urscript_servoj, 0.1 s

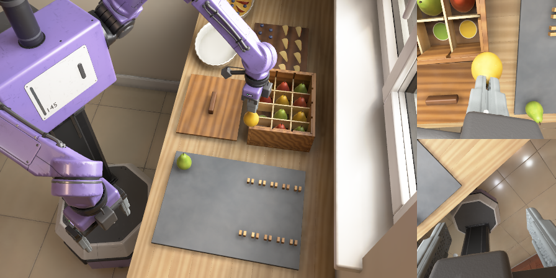R joints 154 4 11 75 21 -96 39, 553 -207 399, 0 0 -100, 0 -100 0, 94. L joints 148 11 -12 97 13 -57 18, 511 372 205, 0 -1 -100, 29 -96 1, 3. Torso joints 811. Base. Camera 933 -307 1205, -37 42 -83, 75 66 -1
servoj([2.6912, 0.0714, 0.1998, 1.3065, 0.3590, -1.6838, 0.6863]) # right
rq_move(0) # right
servoj([2.5764, 0.1882, -0.2107, 1.6937, 0.2216, -1.0025, 0.3139]) # left
rq_move(246) # left
set_torso([0.811])
set_base([0.000, 0.000, 0.0000])

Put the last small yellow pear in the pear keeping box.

servoj([2.6913, 0.0723, 0.1991, 1.3068, 0.3588, -1.6844, 0.6858]) # right
servoj([2.4915, 0.2555, -0.2644, 1.5701, 0.2226, -1.0257, 0.3083]) # left
rq_move(240) # left
set_base([0.000, 0.000, -0.0001])
